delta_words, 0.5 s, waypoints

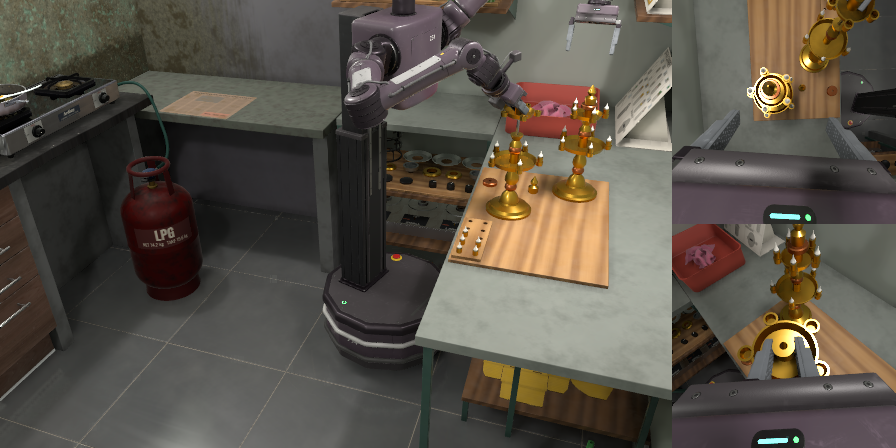R 492 642 1671, 63 67 39, 53 0 -85, 25. L 724 528 1831, -17 93 -32, -89 0 46, 110. Base. Camera 1763, -2 51 86, 100 4 0

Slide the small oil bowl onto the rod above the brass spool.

R down 47 tipaway 0 close 25 L right 0
